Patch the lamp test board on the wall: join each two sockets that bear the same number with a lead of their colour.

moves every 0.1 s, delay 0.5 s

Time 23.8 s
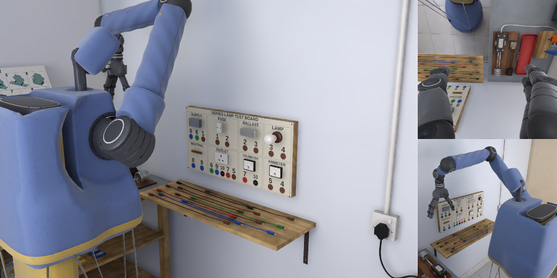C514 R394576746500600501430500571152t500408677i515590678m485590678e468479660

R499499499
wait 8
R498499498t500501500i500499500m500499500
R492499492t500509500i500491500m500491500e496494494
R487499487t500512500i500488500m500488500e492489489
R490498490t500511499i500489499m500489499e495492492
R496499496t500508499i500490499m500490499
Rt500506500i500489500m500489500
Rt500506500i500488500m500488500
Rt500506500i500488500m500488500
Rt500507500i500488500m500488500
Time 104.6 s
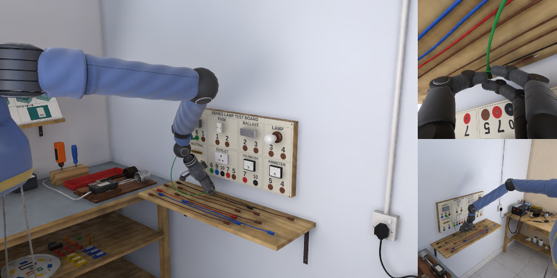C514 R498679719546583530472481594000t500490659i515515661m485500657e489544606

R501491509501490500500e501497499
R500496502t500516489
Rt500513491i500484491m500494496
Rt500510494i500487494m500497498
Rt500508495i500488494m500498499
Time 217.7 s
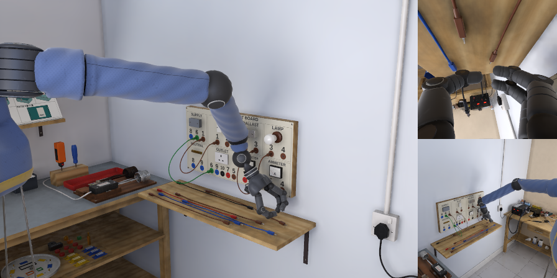C514 R567680652554580474569476569017t500480658i515519660m485519660e499546588

hold
Rt500499501
R499501500
hold
hold
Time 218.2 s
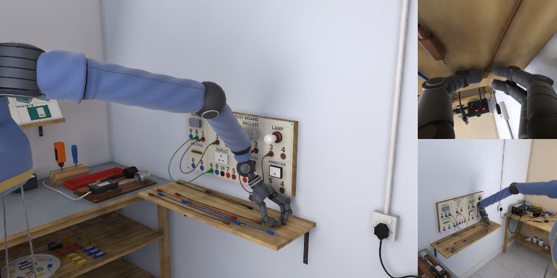C514 R571689656555580475569474568017t500480658i515519660m485519660e494555593

R498499501
R497498501
R497498501t500499501
R497498501
R497500501t500499501
R498501500t500499501
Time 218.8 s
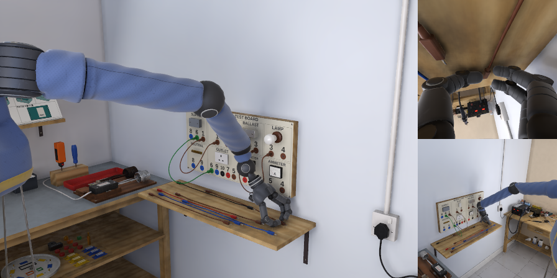C514 R571689656554580475569474568017t500480658i515519660m485519660e493554595

R498502500
hold
hold
Rt500505500i500495500m500495500
hold
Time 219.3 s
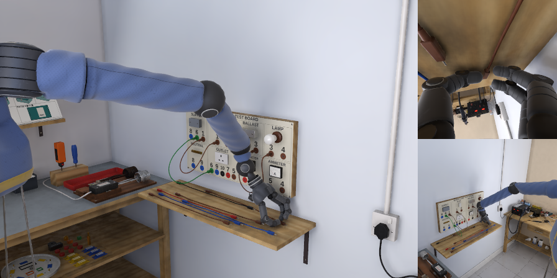C514 R570689656555580475568474568018t500479659i515519660m485519660e494554595

Rm500495500
Rt500504500i500496500m500495500
Ri500496500m500495500
Rt500503500i500496501m500495500
Rt500504500i500496501m500495500
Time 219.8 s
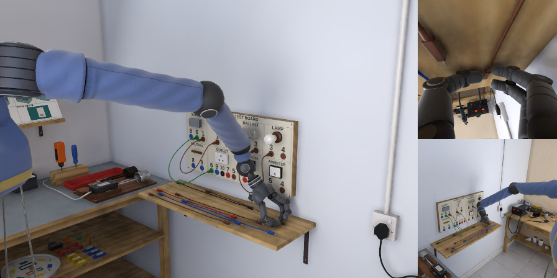C514 R570689656554580475568475568013t500482659i515518660m485517660e493555595

Rt500504500i500496501
Rt500504500i500495501
Rt500503497i500496498m500498498
Rt500507494i500492496m500494496
Rt500511491i500489494m500491494
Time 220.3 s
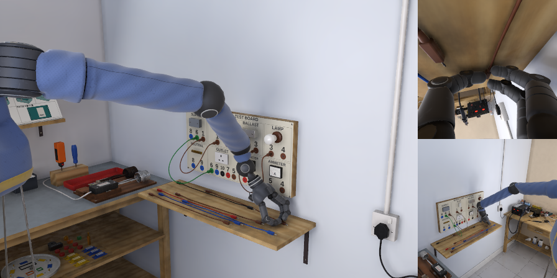C514 R570689657555580476569473568003t500487659i515515659m485510660e493554595

Rt500510493m500493496
Rt500511493i500487495
R497497499m500496498
R497492498
R495484496t500511493m500495498
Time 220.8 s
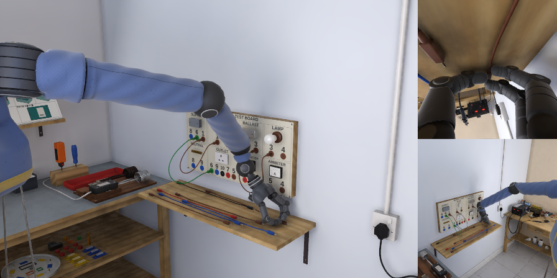C514 R570690657555580476569473568000t500489658i515516659m485505658e494554594

R492475492t500508495i500489495m500497499
R492477491t500505498i500492497m500500501
R495488495t500506497i500491496
Rt500505497i500492496
hold
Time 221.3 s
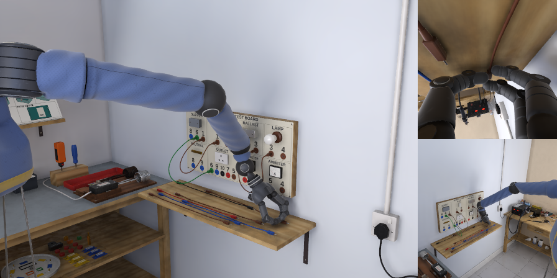C514 R570688656555580476568473568000t500491658i515517661m485502657e494554594

hold
hold
hold
R499496498
hold
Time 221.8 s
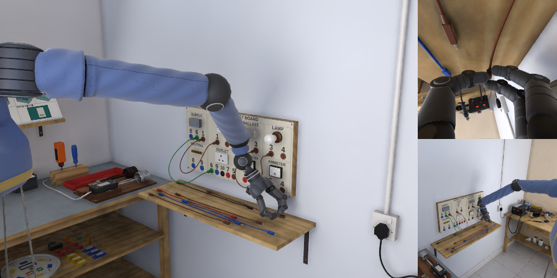C514 R568681654555580476568473568000t500490658i515516661m485503658e498548589

hold
hold
R489481489498500501500t500507495i500491496m500497499
R481466480496498502500t500508495i500490496e511477483
R484467481499492503500t500509494i500489495m500496498
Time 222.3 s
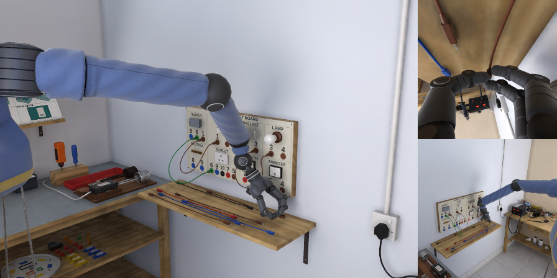C514 R568681654555580476568473568000t500490658i515516661m485503658e498548589

R488477486501487503500t500510493i500488494m500495497
R489480487501490501500t500512492i500486492m500494496
R487477486500496500500t500514491i500484492m500493496
R481473480498494500500t500515489i500483490m500492495
R476469473497489500500t500517488i500481489m500491494
R472467468496487500500e510482457
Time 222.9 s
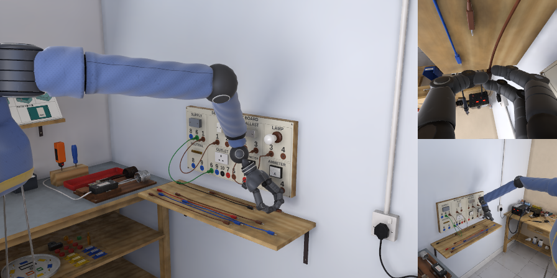C514 R563672648555580477565476572000t500490658i515516662m485502658e504539579

R469467468496486500500m500491494
R467468470495486499500
R465469474495487499500
R462469481495487500500
R461469488495487500500e500492480
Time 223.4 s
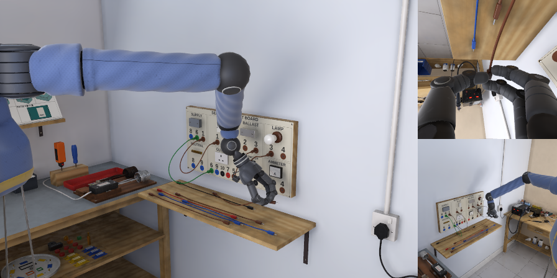C514 R554659638558580486551478583000t500491658i515517662m485501657e510530558

R463472497496488499500e500490494
R467476505497489499500e499481506
R468478511496490500500e498475517
R466477519496489500500e496475528
R465478527495487499500t500515489i500481489m500492495e495476533
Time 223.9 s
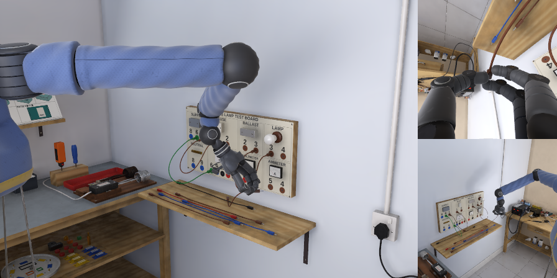C514 R536642624561579497526484595000t500492658i515517662m485501657e513523536

R467480534495486499500t500516489i500480489m500491495e494480535
R470484539496486499500t500515490i500482490m500492496e494485532
R476487543496486500500t500512492i500485491m500495497e493489531
R481491545496486500500t500508495i500487494m500497499e493493529
R486495547496486499500t500509494i500487493m500497498e493498529
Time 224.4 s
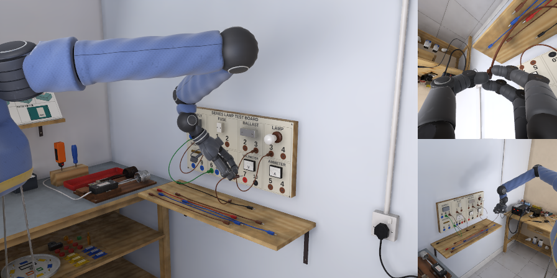C514 R520630626562578505506489599000t500492658i515517662m485501657e512512541

R490500548497486500500t500511493i500485492m500495497e494502524
R497504549497486500500t500513491i500484491m500493496e495503519
R503508548497485500500t500515490i500483490m500492495e496506516
R509511547497485500500t500516488i500481489m500491494e499514510
R514512545497485499500t500517488i500480489m500490494e503526502
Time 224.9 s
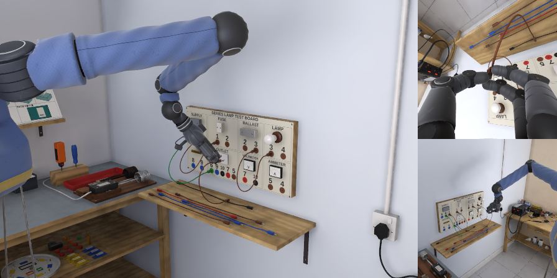C514 R503621650561578516477498597000t500491658i515517662m485501658e508503561

R519514543498485499500e503524501
R523513541498485500500i500480488e501515503
R526510537498485500500e502515500
R527507532498487500500e504523497
R526502522
